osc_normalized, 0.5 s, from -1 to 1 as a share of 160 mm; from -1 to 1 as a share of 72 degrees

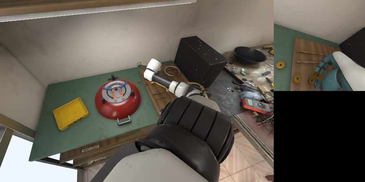R 362 -657 90, 0 0 -100, 38 -92 0, 17, tips 15 30 124, 24 61 124, 7 62 125, -10 43 56, -22 42 51. Base. Head -51 51. Camera 38 -66 732, 40 -49 -78, -78 -63 0

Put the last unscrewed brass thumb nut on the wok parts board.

[-0.111, -0.316, -0.345, -0.002, 0.007, -0.137, 0.97, 0.004, 0.006, 0.000, 0.000, 0.000, 0.000, 0.000, 0.000, 0.000, 0.000, 0.000, 0.000, 0.000, 0.000, 0.000, 0.000, 0.000, 0.000, 0.000, 0.000]
